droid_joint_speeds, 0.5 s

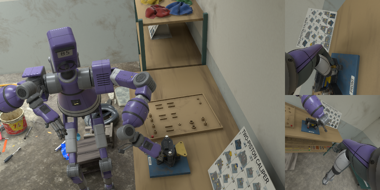R joints 130 42 -65 111 -88 81 -156, 482 -55 1090, 0 1 -100, 67 74 1, 96, tips 15 -12 123, 21 106 124, 4 106 125, -13 107 122. L joints -40 136 55 86 62 -91 79, 571 400 896, -33 37 -87, -70 -71 -4, 7, tips 15 -30 124, 16 -61 125, 7 -44 67, -10 -40 58. Torso joints 345. Base. Camera 1687 238 2014, -83 8 -55, 15 99 -7

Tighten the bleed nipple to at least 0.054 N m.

[0.00, 0.00, 0.00, 0.00, 0.00, 0.00, 0.00, 0.00, 0.000, 0.000, 0.000, 0.000, 0.000, 0.000, 0.000, 0.000, 0.000, 0.000, 0.000, 0.000, -0.01, 0.03, 0.01, -0.07, 0.05, -0.03, 0.02, 0.94, -0.002, -0.005, 0.000, -0.001, 0.003, 0.000, -0.002, 0.001, 0.014, 0.000, 0.000, 0.013, 0.000, 0.000, 0.000, 0.000]
